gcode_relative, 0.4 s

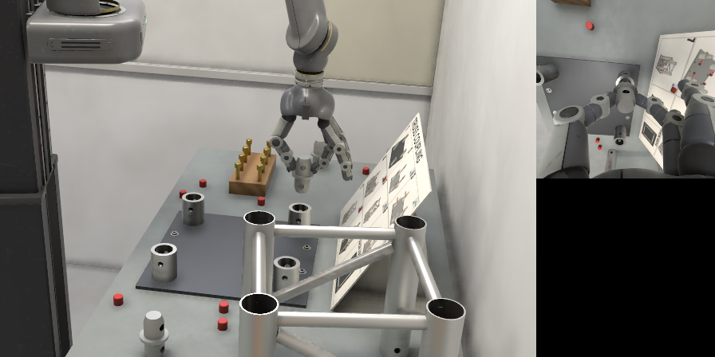R 499 -22 171, 0 0 -100, 98 -22 0, 27, tips 0 -26 175, 30 94 177, 0 24 177, -30 94 177. Base. Camera 238 -1446 775, 12 91 -41, 99 -11 4

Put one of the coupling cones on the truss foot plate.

G91 G1 X-3.4 Y-9.5 Z-21.4 A0.1 B-0.1 C-1.8 S11.9
